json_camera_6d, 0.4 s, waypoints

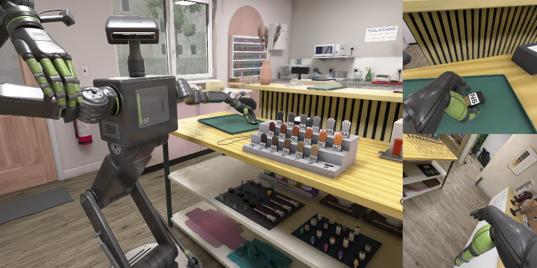R -281 -70 504, 2 96 28, 81 15 -57, 96, tips 15 -12 123, 21 106 124, 4 106 125, -13 107 122, -28 104 102. L 341 -90 1683, 40 91 -14, -70 21 -68, 28, tips 15 -17 124, 15 -76 125, 6 -44 74, -10 -40 66, -22 -39 60. Base. Camera 421, -2 -96 -28
{"right": {"position": [-0.281, -0.070, 0.504], "rotation": [0.590, -0.239, 0.771, 0.807, 0.148, -0.571], "gripper": 0.096, "thumb": [0.015, -0.012, 0.123], "index": [0.021, 0.106, 0.124], "middle": [0.004, 0.106, 0.125], "ring": [-0.013, 0.107, 0.122], "little": [-0.028, 0.104, 0.102]}, "left": {"position": [0.341, -0.090, 1.683], "rotation": [0.588, -0.369, -0.720, -0.703, 0.206, -0.680], "gripper": 0.028, "thumb": [0.015, -0.017, 0.124], "index": [0.015, -0.076, 0.125], "middle": [0.006, -0.044, 0.074], "ring": [-0.010, -0.040, 0.066], "little": [-0.022, -0.039, 0.060]}, "base": [0.000, 0.000, 0.000]}

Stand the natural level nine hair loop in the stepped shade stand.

{"right": {"position": [-0.281, -0.070, 0.504], "rotation": [0.590, -0.239, 0.771, 0.807, 0.148, -0.571], "gripper": 0.096, "thumb": [0.015, -0.012, 0.123], "index": [0.021, 0.106, 0.124], "middle": [0.004, 0.106, 0.125], "ring": [-0.013, 0.107, 0.122], "little": [-0.028, 0.104, 0.102]}, "left": {"position": [0.341, -0.083, 1.685], "rotation": [0.588, -0.369, -0.719, -0.702, 0.207, -0.681], "gripper": 0.021, "thumb": [0.015, -0.024, 0.123], "index": [0.015, -0.069, 0.124], "middle": [0.006, -0.043, 0.073], "ring": [-0.010, -0.041, 0.065], "little": [-0.021, -0.039, 0.059]}, "base": [0.000, 0.000, 0.000]}
